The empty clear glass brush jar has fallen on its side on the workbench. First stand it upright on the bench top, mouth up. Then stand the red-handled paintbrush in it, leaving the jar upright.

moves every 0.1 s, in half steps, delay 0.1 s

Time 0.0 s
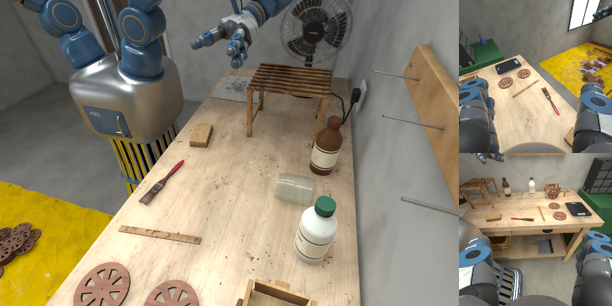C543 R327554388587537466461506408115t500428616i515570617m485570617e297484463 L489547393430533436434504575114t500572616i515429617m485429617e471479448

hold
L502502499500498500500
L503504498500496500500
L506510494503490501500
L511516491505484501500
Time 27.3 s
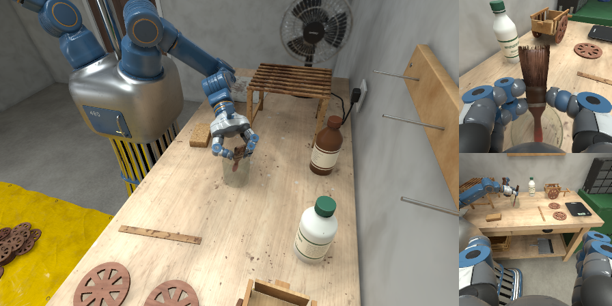C543 R327554388587537466461506408115t500428616i515570617m485570617e297484463 L500604366526544414404500471022t500524607i515479609m485479610e485604486

Lt500502500i500498500m500498500
Lt500502499i500497499m500497500
Lt500503499i500497499m500497499
Li500497500m500497500
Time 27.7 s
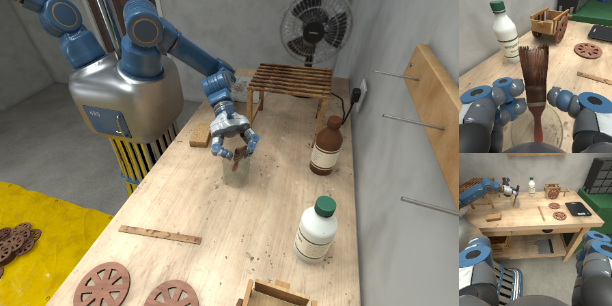C543 R327554388587537466461506408115t500428616i515570617m485570617e297484463 L500604366526544414404500471027t500526607i515477609m485476610e485604486

Lt500501500i500497500m500497500
hold
Lt500500501m500498500
L499498503t500506501i500494501m500494500
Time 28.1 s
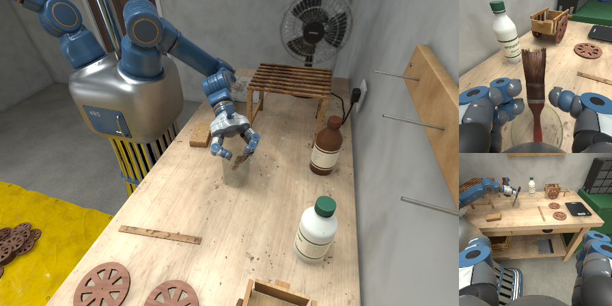C543 R327554388587537466461506408115t500428616i515570617m485570617e297484463 L500604366526544414404500471031t500528607i515474609m485474610e485604486

L499494505t500511502i500488502m500489501e494506501
L499492505t500516506i500483506m500484505e492510498
Lt500517508i500483507m500484507
Lt500514506i500487505m500487505
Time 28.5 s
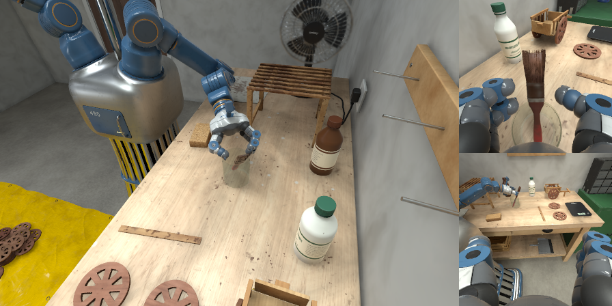C543 R327554388587537466461506408115t500428616i515570617m485570617e297484463 L500603367526544414404500471052t500538611i515463613m485464612e484605487

L500500500t500510503i500490503m500490503
Lm500493502
Li500496501
hold
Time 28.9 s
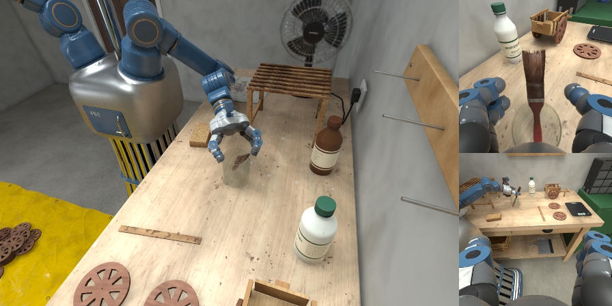C543 R327554388587537466461506408115t500428616i515570617m485570617e297484463 L500603367526544414404500471075t500550615i515452617m485452617e484605486

hold
L500490504
L498476508e503496501
L495456515e504494500
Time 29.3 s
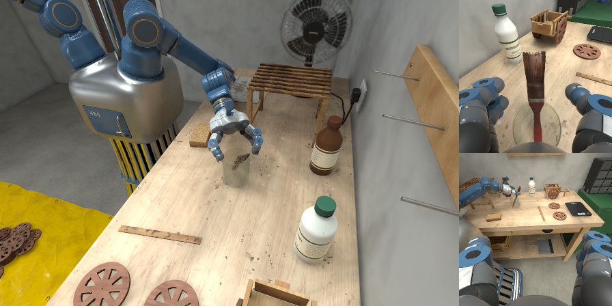C543 R327554388587537466461506408115t500428616i515570617m485570617e297484463 L500602367526544414404500471077t500551615i515451617m485450618e484605487

L492440523e513486502
L493424527e525472504
L492416530e534460503
L493420527e532458503
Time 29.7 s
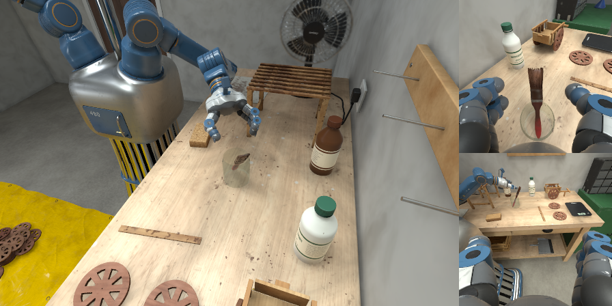C543 R327554388587537466461506408115t500428616i515570617m485570617e297484463 L498587372526544414404500471077t500551615i515451617m485450618e487601487

L493432525e529460502
L496452516e522470501
L497472511e512482500
L499486505
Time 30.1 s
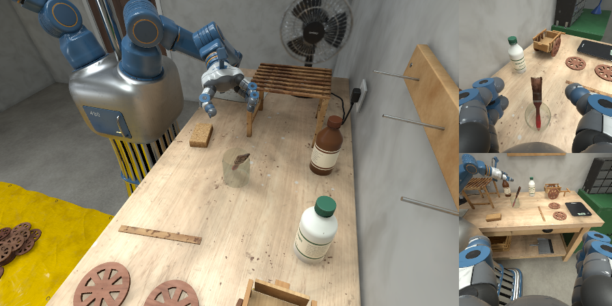C543 R327554388587537466461506408115t500428616i515570617m485570617e297484463 L497574377526544414404500471077t500551615i515451617m485450618e493593488

hold
hold
hold
hold
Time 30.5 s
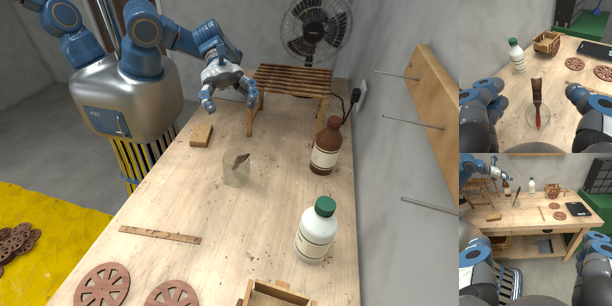C543 R327554388587537466461506408115t500428616i515570617m485570617e297484463 L496573378526544414404500471077t500551615i515451617m485450618e494592488

hold
L502500499
hold
L500500500
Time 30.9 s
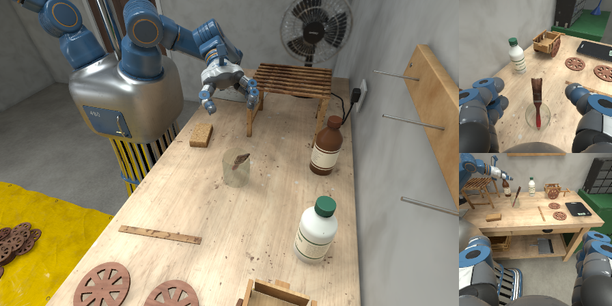C543 R327554388587537466461506408115t500428616i515570617m485570617e297484463 L497573377526544414404500471077t500551615i515451617m485450618e494592488

hold
hold
hold
hold
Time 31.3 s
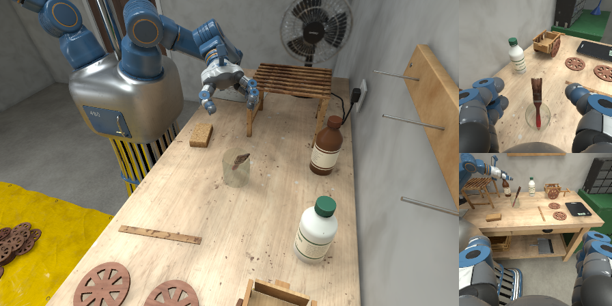C543 R327554388587537466461506408115t500428616i515570617m485570617e297484463 L497573377526544414404500471077t500551615i515451617m485450618e494592488

hold
hold
hold
hold
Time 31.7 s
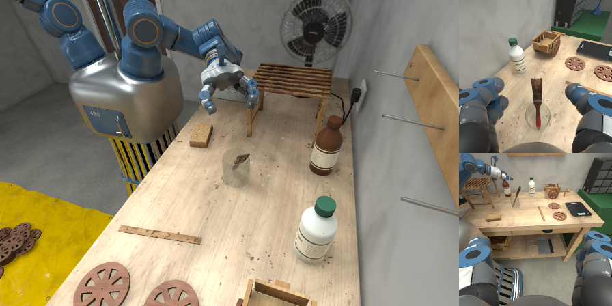C543 R327554388587537466461506408115t500428616i515570617m485570617e297484463 L497573377526544414404500471077t500551615i515451617m485450618e494592488

hold
hold
hold
hold
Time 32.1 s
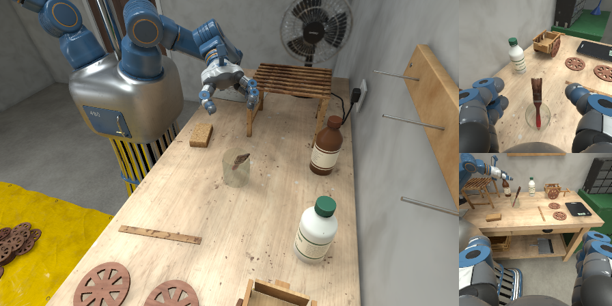C543 R327554388587537466461506408115t500428616i515570617m485570617e297484463 L497573377526544414404500471077t500551615i515451617m485450618e494592488

hold
hold
hold
hold
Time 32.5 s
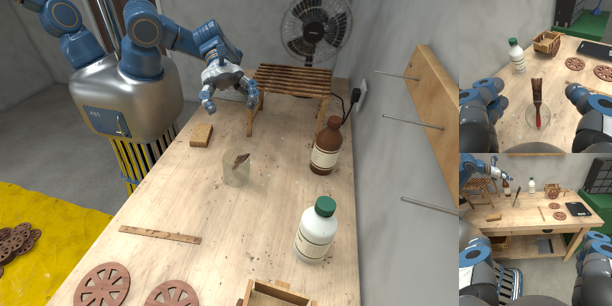C543 R327554388587537466461506408115t500428616i515570617m485570617e297484463 L497573377526544414404500471077t500551615i515451617m485450618e494592488

done
